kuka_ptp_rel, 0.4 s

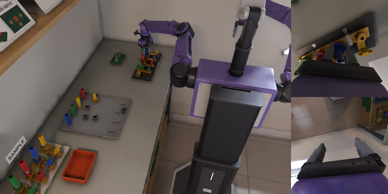R joints 136 10 54 68 106 107 -171, 544 -59 291, 0 0 -100, 0 100 0, 94. L joints 109 0 -62 70 86 -86 -163, 529 543 76, 0 0 -100, 80 -60 0, 34. Torso joints 736. Base. Camera -910 156 1046, 71 19 -68, 26 -97 -1

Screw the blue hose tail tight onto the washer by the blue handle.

L: PTP_REL {A1 0.05, A2 -0.08, A3 0.07, A4 0.11, A5 -0.12, A6 0.22, A7 6.37}
L: GRIP(45.4)
